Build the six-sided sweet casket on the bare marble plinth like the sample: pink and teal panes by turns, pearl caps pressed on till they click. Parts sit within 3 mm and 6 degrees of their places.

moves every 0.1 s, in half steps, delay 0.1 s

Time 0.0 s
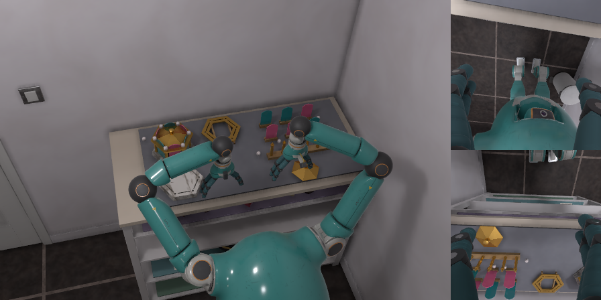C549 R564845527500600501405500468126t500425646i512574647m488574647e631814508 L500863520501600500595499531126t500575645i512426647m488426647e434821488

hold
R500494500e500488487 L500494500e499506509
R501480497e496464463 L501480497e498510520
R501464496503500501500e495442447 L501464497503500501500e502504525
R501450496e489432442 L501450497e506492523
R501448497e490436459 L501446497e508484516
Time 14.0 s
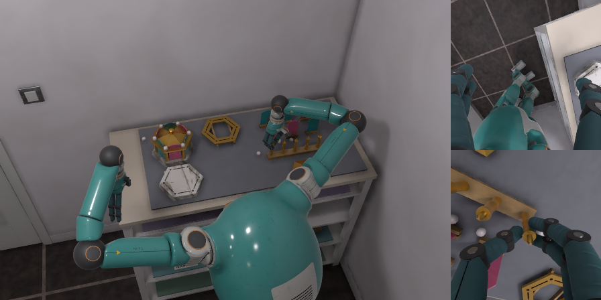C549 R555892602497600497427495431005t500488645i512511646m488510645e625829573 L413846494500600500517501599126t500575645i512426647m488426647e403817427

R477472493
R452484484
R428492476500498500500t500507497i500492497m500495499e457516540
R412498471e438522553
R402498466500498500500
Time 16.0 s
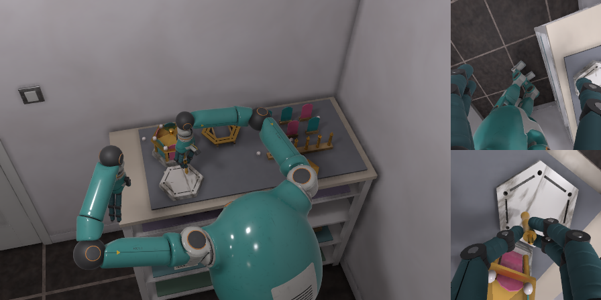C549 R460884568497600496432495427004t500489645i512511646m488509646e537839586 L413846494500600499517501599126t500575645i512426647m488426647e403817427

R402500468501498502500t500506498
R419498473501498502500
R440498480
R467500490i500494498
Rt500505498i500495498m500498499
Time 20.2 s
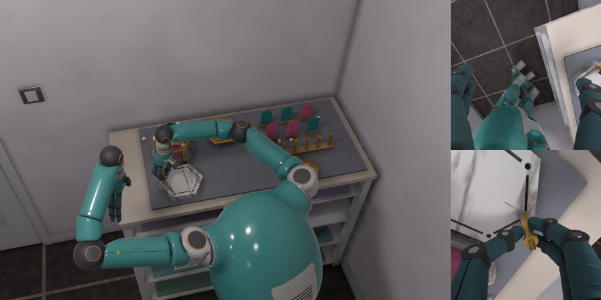C549 R439896561492600495434491425004t500489645i512511647m488509646e518844574 L413846494500600500517501599126t500575645i512426647m488426647e403817426

Rt500499500i500502500m500502500
Rt500497500i500503500m500503500
Rt500496500i500503500m500504500
Rt500491500i500508500m500509500
Rt500491500i500509499m500511500
Rm500508500
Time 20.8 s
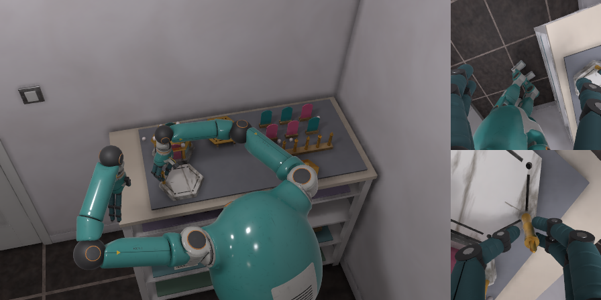C549 R439896561492600495434491425018t500482645i512517647m488516646e518845574 L413846494500600500517501599126t500575645i512426647m488426647e403817426

Ri500503500
hold
hold
hold
R499472498t500496500i500504500m500504500
R500444500
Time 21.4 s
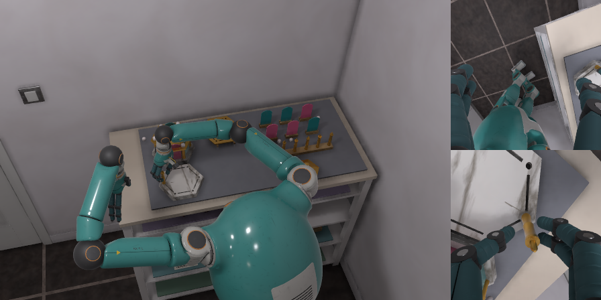C549 R440896561492600495434491425028t500477645i512522647m488522646e518845574 L413846494500600500517501599126t500575645i512426647m488426647e403817426

R508434504i500503500
R519444506
R538458512
R559476518499502498500
R579490526
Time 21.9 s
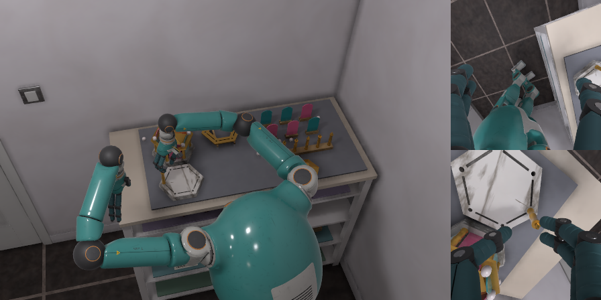C549 R446881563492600496434491425035t500473645i512525647m488526646e522837577 L412846494500600500517500599126t500575645i512426647m488426647e403817426

R592498530499502498500
R599500532
R600500534501502497500
R599500532
R599500532499502498500
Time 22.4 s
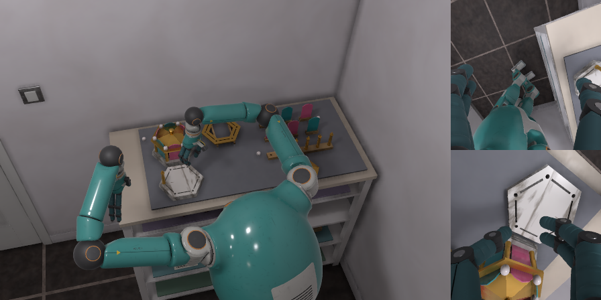C549 R471880572493600497432492427035t500473645i512525647m488526646e545837590 L413846494500600500517500599126t500575645i512426647m488426647e403817426

R599502532499502496500
R600500534
R600500534499502498500
R599500532
R599500532499502498500
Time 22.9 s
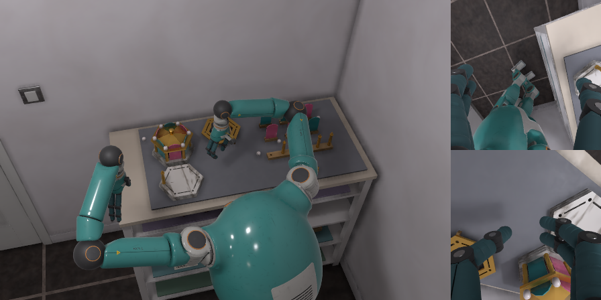C549 R499880581494600496431493428035t500473645i512525647m488526646e572838595 L413846494500600500517500599126t500575645i512426647m488426647e403817426

R600500534
R599500532501502496500
R599500532
R599500532499502498500
R600500534
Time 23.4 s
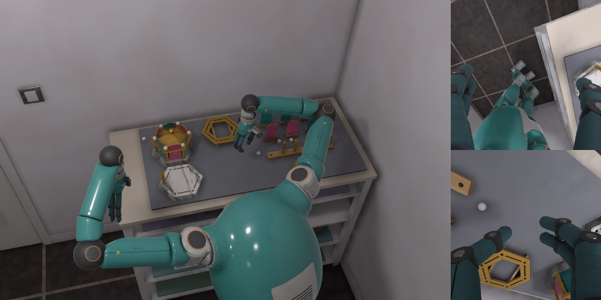C549 R526880590495600497430494429035t500473645i512525647m488526646e600835589 L413846494500600500517500599126t500575645i512426647m488426647e403817426

R600500534501502497500
R598500534501502497500
R598500532
R598500532499502498500
R591500531501502497500
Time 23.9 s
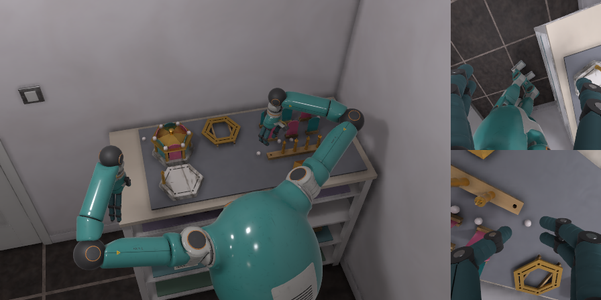C549 R554881600496600497429495430035t500473645i512525647m488526646e623828574 L413846494500600500517500599126t500575645i512426647m488426647e403817426

R576504525501502497500
R552512516
R529520509
R510514505
R503506501
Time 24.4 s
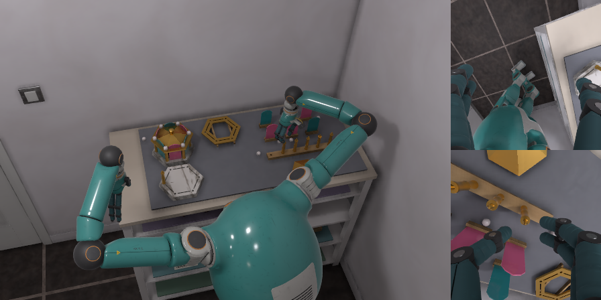C549 R569883605497600497428496431035t500473645i512525647m488526646e632822563 L413846494500600500517501599126t500575645i512426647m488426647e403817426

R500500500
R500500500
R500504500t500503500i500496500m500496500
R500524500t500511500i500488500m500488500
R500544500i500488500
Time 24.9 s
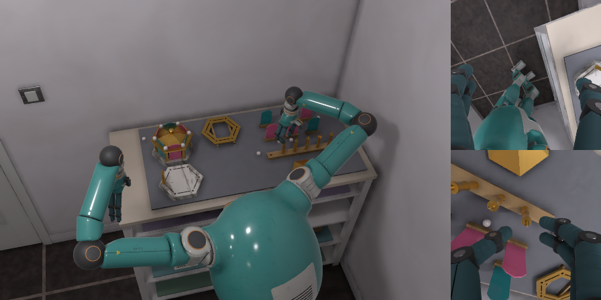C549 R569885605497600497428496431032t500475645i512524647m488524646e632822563 L413846494500600500517501599126t500575645i512426647m488426647e403817426

R500548500t500511500i500489500m500489500
R500540500501502502500t500502499i500498499m500498499
R500526500t500505498i500495498m500496498
R500512500t500499500i500499500m500499500
R500504500t500502500i500497500m500498500
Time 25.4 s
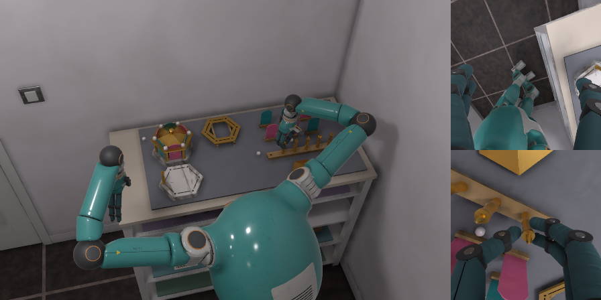C549 R569895605496600497427495432009t500486644i512512646m488513645e631823564 L413846494500600500517501599126t500575645i512426647m488426647e403817426

Rt500505499i500496499m500496499
Rt500507498i500494498m500495498
Rt500505499i500496499m500496499
Ri500495499m500496499
Rt500505498i500495498m500495499
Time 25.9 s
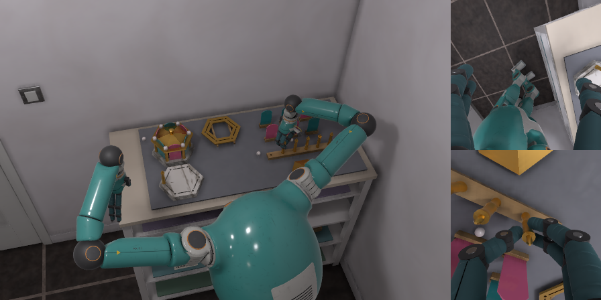C549 R569895605496600497427495432006t500488644i512510646m488511646e631823564 L413846494500600500517501599126t500575645i512426647m488426647e403817426

Rt500506498
Ri500495498
Ri500495498m500495498
hold
R500496500t500507497i500494498
